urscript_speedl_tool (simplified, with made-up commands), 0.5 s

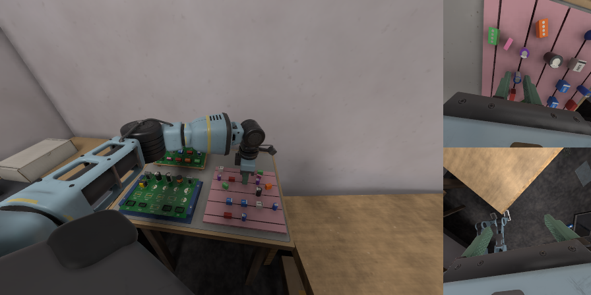R 424 254 -94, 0 100 0, 85 0 -53, 110. L 93 447 405, 0 100 0, -14 0 -99, 27. Base. Head 32 36. Camera 472, 0 59 81, 100 0 0

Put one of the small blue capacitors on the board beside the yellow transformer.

right: speedl(in_tool([0.000, 0.000, 0.000, 0.00, 0.00, 0.00]), a=5)
right: rq_move(0)
left: speedl(in_tool([0.000, 0.000, 0.004, 0.00, 0.00, 0.00]), a=5)
left: rq_move(237)
set_base([0.000, 0.000, 0.000])
set_head([0.00, 0.00])
